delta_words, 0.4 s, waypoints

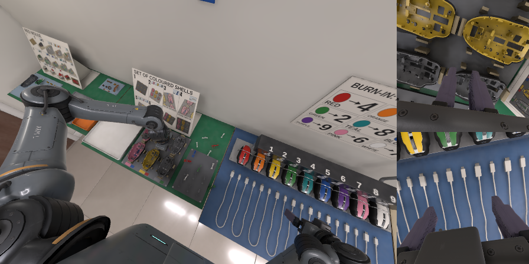R 423 647 -107, 14 94 31, 91 0 -42, 94. L -170 723 232, 0 100 0, 30 0 95, 24. Base. Head 25 66. Camera 794, 0 91 41, 100 0 0

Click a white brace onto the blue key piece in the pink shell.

R right 0 tipaway 0 L right 98 down 6 away 13 cw 41 B500500500 E499500
